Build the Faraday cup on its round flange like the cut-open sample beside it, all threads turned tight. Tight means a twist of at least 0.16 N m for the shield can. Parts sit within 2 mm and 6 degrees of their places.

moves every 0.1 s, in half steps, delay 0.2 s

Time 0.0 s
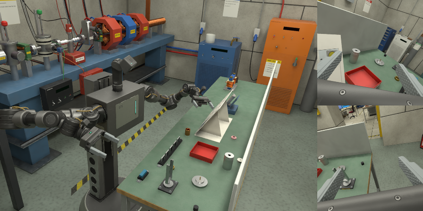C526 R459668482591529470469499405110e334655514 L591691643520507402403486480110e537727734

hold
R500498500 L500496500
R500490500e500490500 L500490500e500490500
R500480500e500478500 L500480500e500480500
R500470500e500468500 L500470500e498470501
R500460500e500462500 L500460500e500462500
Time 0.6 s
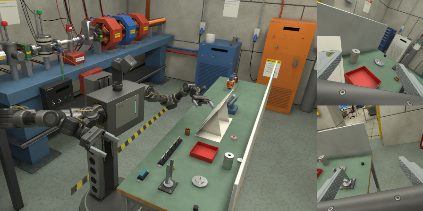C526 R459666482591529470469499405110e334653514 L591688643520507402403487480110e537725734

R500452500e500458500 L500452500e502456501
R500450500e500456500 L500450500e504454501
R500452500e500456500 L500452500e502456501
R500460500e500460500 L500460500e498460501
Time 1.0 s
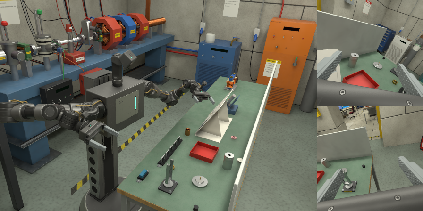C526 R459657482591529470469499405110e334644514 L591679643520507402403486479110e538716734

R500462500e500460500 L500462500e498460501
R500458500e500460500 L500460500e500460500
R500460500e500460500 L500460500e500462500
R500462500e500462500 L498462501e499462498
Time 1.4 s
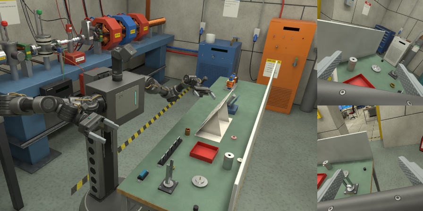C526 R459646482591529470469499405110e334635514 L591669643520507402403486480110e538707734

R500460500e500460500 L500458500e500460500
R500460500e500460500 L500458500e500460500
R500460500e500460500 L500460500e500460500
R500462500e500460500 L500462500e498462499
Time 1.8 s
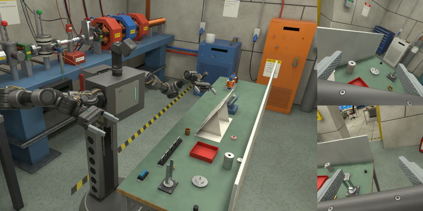C526 R459638482591529470469499405110e334627514 L591660643520507402403486480110e538698734

R500460500e500458500 L500460500e498460501
R500458500e500458500 L500458500e500458500
R500456500e500458500 L500458500e500458500
R500456500e500458500 L500458500e500458500
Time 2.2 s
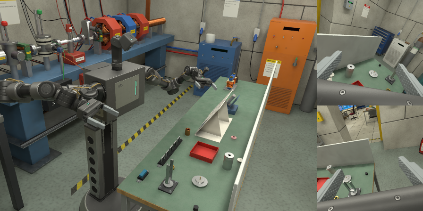C526 R459631482591529470469499405110e334618514 L591653643520507402403486480110e538690734

R500460500e500460500 L500460500e500460500
R500462500e500462500 L500460500e498460501
R500460500e500460500 L500458500e500458500
R500458500e500460500 L500460500e500460500
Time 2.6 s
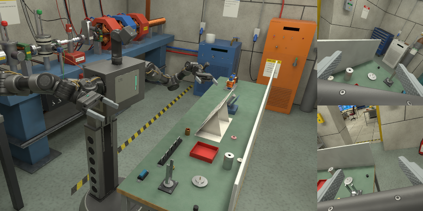C526 R459622482591529470469499405110e334609514 L591644643520507402403486480110e538681734

R498460501e500460500 L500460500e500462500
R500462500e498460501 L500462500e498462499
R500470500e500462500 L498468501e493466498
R500480500e499474498 L500480500e494476500
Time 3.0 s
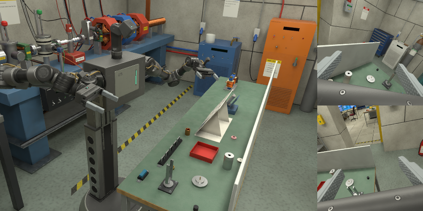C526 R459612482591529470469499405110e334600514 L591634643520507402403487480110e538672734

R500490500e500486500 L500490500
Re500496500
R500498500
hold
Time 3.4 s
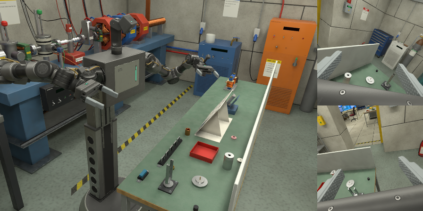C526 R459611482591529470469499405110e334597514 L591633643520507402403486480110e537669734

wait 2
E511499
E536497
E570494
E601492
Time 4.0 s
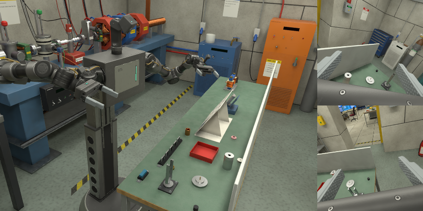C526 R459610482591529470469499405110e334597514 L591633643520507402403487480110e537669734

E621491
E626490
E615491
E590493
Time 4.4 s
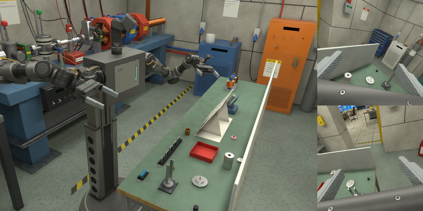C526 R459610482591529470469499405110e334597514 L591633643520507402403486480110e537669734

E555496
hold
hold
hold
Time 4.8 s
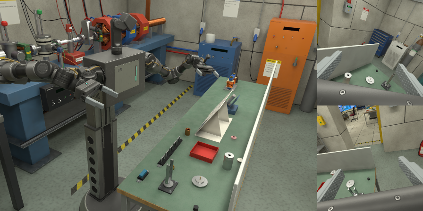C526 R459610482591529470469499405110e334597514 L591633643520507402403486480110e537669734

hold
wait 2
E499500
E488500
E467500
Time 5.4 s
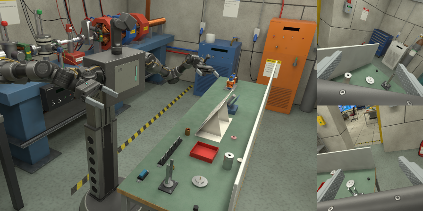C526 R459610482591529470469499405110e334597514 L591633643520507402403486480110e537669734

E440501
E412502
E386502
E364502
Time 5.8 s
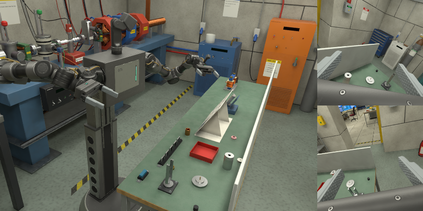C526 R459610482591529470469499405110e334597514 L591633643520507402403486480110e537669734

E347502
E336503
E330503
E331503
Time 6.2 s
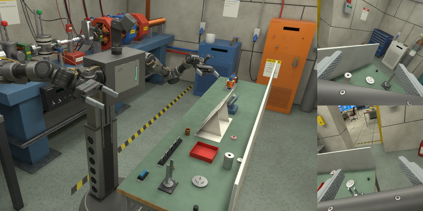C526 R459610482591529470469499405110e334597514 L591633643520507402403486480110e537669734

E340503
E354503
E373502
E398502
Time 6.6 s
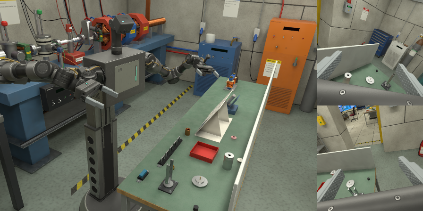C526 R459610482591529470469499405110e334597514 L591633643520507402403486480110e537669734

E426501
E456501
hold
hold
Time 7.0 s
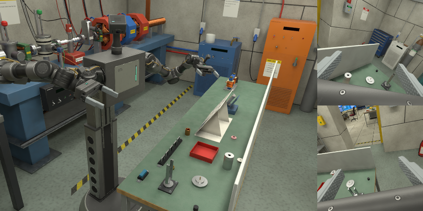C526 R459610482591529470469499405110e334597514 L591633643520507402403486480110e537669734

hold
hold
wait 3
B500500503
B500500508
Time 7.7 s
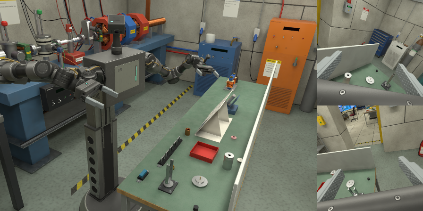C526 R459610482591529470469499405110e334597514 L591633643520507402403486480110e537669734

B500500515
B500500521
R502500502 B500500527
L500500502 B500500533
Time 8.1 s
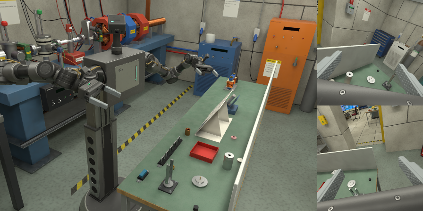C526 R466610483592529475474499403110e339597510 L590632650525507403404487475110e532669738

R502500500 B500500538
L499500502 B500500544
B500500549
B500500554
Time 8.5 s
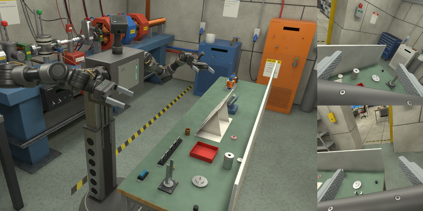C526 R481610487594529485484499401110e353597500 L587632667534507406407487465110e519669749

B500500558
R502500501 L499500502 B500500563
B500500566
B500500570
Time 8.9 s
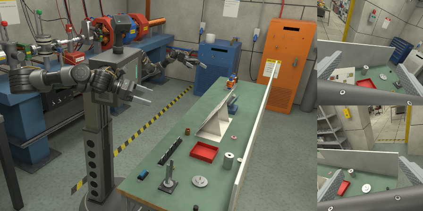C526 R505610498596529502502499400110e377597487 L577632694551507414415487449110e496669762

B500500574
B500500577
L499500502 B500500579
B500500581
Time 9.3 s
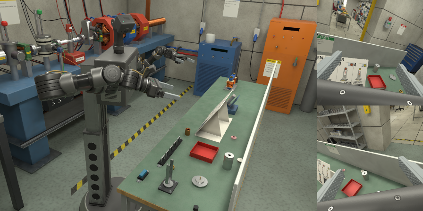C526 R536611520592529526527499404110e410597478 L556633728571507430431486429110e465669772

B500500583
B500500583
L500500500 B500500584
B500500585
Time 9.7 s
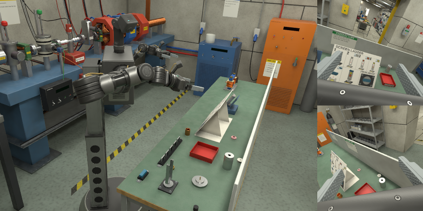C526 R557610546584529545548499412110e448597477 L531633752584507447448486416110e427669775

B500500584
B500500582
B500500581
B500500580
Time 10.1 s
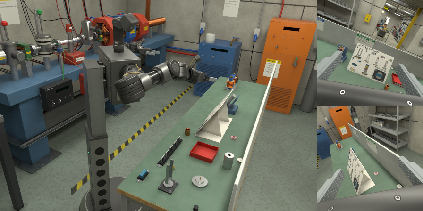C526 R574610580570529565568499427110e486597486 L496633773595507470471486405110e390669769

B500500577
B500500575
B500500573
B500500569
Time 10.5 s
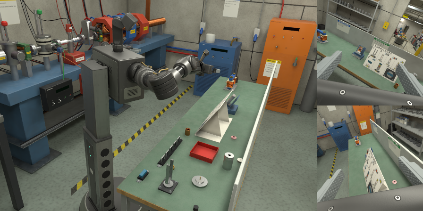C526 R582611619550529582585499448110e519597502 L455633784600507496497486401110e358669754

B500500565
B500500560
B500500556
L502500500 B500500551
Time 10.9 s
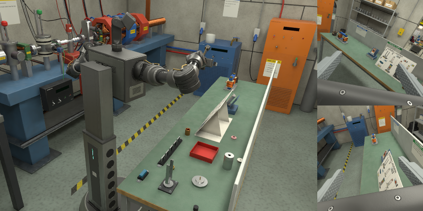C526 R581610644535529589593499464110e542597522 L428633785599507514515486402110e334669736

B500500547
B500500541
R500500498 B500500535
L502498499 B500500529
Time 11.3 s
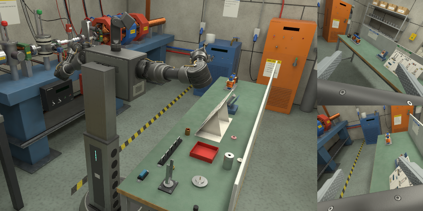C526 R577610666522529593597499477110e556597538 L405633783596507528529486405110e319669721

B500500523
R501500498 B500500517
R501500496 L502500501 B500500511
B500500505
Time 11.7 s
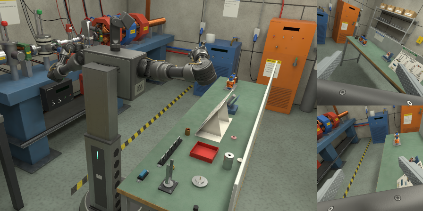C526 R574611676515529595599499485110e563597548 L394632780593507535536487408110e313669712

B505500501
B516500500
B528500499
B540500499
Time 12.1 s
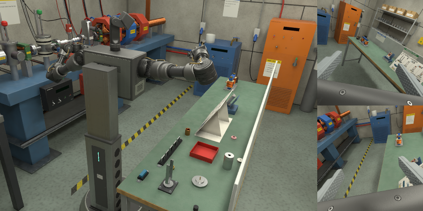C526 R574610678514529595599499486110e564597551 L393632781593507536537487408110e313669714

R505504515 B550500500
B557500500
B560500500
B562500500
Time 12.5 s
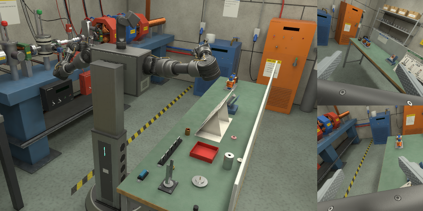C526 R584610699514529595599499486110e573597570 L403633802593507536537486408110e322669733

B560500500
B556500500
B549500500
B540500500
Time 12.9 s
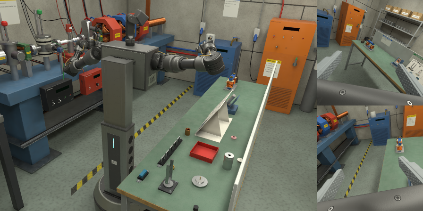C526 R595611723514529595599499486110e584597594 L414633826593507536537486408110e333669757

B528500500
B515500500
B505500498
B501500491
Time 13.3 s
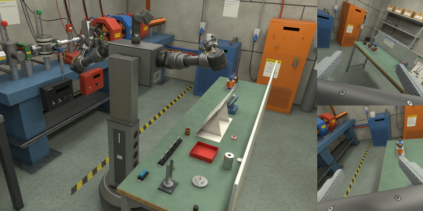C526 R601611736514530595599499486110e590597606 L420633839593507536537486408110e339669769

B503500481
B505500471
L508504507 B507500462
R505502504 B509500453
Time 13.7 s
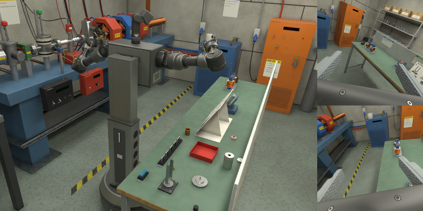C526 R604610726520529594598499479110e586597601 L430632841595507530530487406110e344669776

R501500496 B511499444
B512499437
R501500496 B512499433
L502500500 B513499429
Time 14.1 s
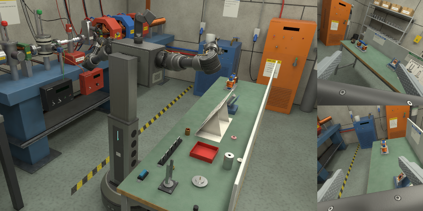C526 R611610707534529589593499464110e572597585 L457633848599507515516486402110e363669798

B514499423
R500500500 L502500500 B515499421
B515499421
B514499422
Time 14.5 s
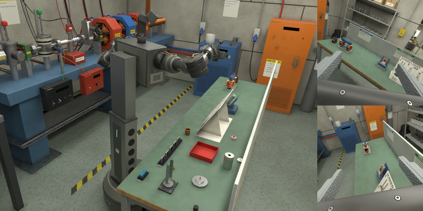C526 R615610678554529579583499444110e549597567 L498633850599507492493486401110e395669823

B514499423
B513499428
B513499432
B512499438
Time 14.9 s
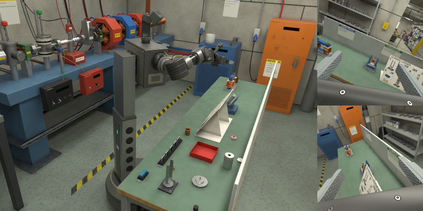C526 R612610644572529563566499424110e522597555 L543633840594507466467486406110e432669840

B510499445
B508499454
R498498501 L496498500 B507499461
B506499471
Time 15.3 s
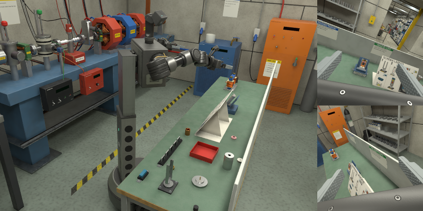C526 R606611625581529551554499416110e501597550 L567633830588507453454486412110e462669847

R501500502 B504499481
L499500503 B502499491
R499500503 L498500504
hold
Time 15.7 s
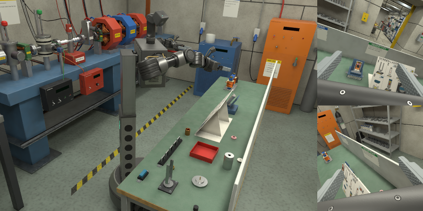C526 R603611618584529546548499412110e494597549 L577633824585507447448486415110e473669848

hold
R500500500
hold
hold
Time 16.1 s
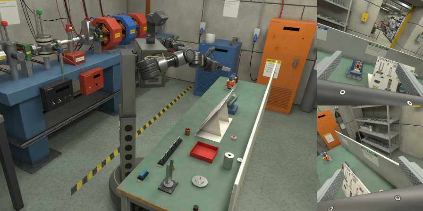C526 R602610618584529546548499412110e494597549 L576633825585507447449487415110e473669848

hold
hold
R510514493504504502500 B500500500
R523532485508510505460
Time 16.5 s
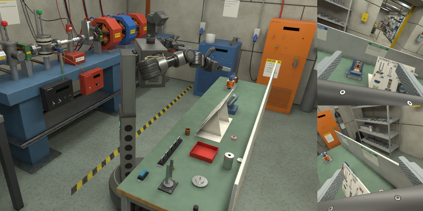C526 R603611618584529546548500412110e494597549 L576633825585507447449486415110e473669848

R541552475510518508460
R551570469514522510460
R556584466515526512470
R555590464513528513500
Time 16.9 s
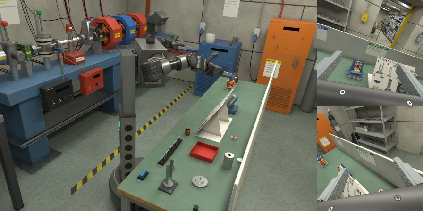C526 R610621614587530539538508408077e500600548 L576633825585507447449486415110e473669848

R552594466512528514500
R547598469510526515500
R542602470508526516500
R541604471507526514500
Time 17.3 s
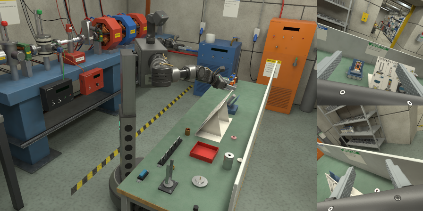C526 R622640607590536524518520404062e513606546 L576633825585507447449487415110e473669848

R536602474504526514500
R531606475503526515500
R525606476503526515500
R524608477502526513500
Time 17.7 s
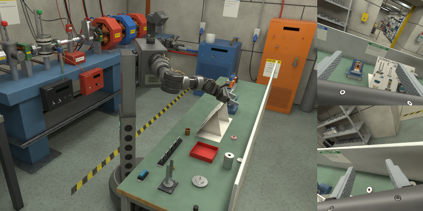C526 R630663601589546509497525403062e526613547 L576633825585507447449487415110e473669848

R519610478499526513500
R516610480497524514500
R511608481497524514500
R509610480494524513500
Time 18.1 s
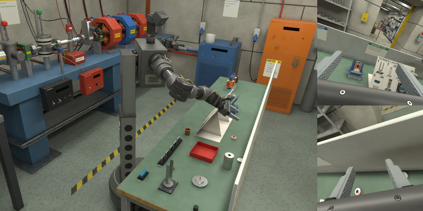C526 R634686596584554493477523406062e538625550 L576633825585507447449486415110e473669848

R506610480492524513500
R502610482492522513500
R500608481492522513500e543560534
R497608481489522512500e544560538
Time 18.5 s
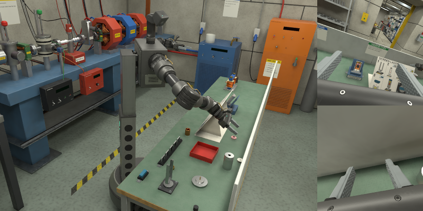C526 R635713591574562475457515411062e548638555 L576633825585507447449486415110e473669848

R499608479485522510500e543566544
R499604479486520507500
R507588478489514505500
R514568477493510504500
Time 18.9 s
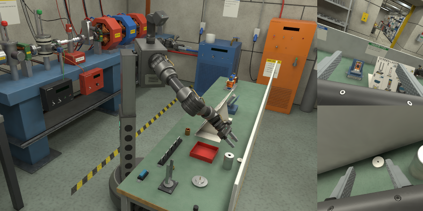C526 R635735587565563458444503417062e557652564 L576633825585507447449486415110e473669848

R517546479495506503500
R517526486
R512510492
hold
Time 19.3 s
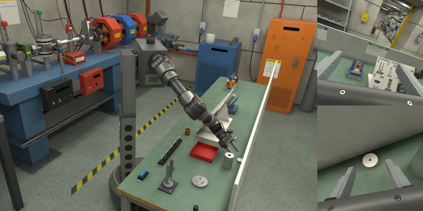C526 R639744583563563454441500419062e560658570 L576633825585507447449487415110e473669848

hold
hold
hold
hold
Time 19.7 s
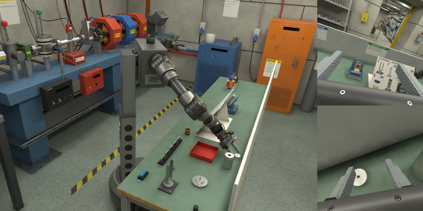C526 R639744583563563454441500419062e561659570 L576633825585507447449487415110e473669848

R493494512500496500500
R486488523501492502500
R484486530505484504500
R483486533505478508500
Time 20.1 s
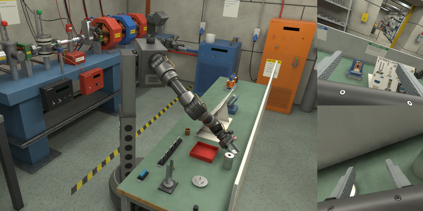C526 R638743586564563456443500418062e560658569 L576633825585507447449486415110e473669848

R484486537507472510500
R485488539507472510500
R494498530504476509500
R504510521503480508500
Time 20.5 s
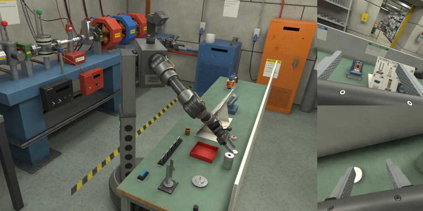C526 R634740593566569471459500409062e558653565 L576633825585507447449487415110e473669848

R514516510503486505500
R516516502
R509510499500498500500
R502504499
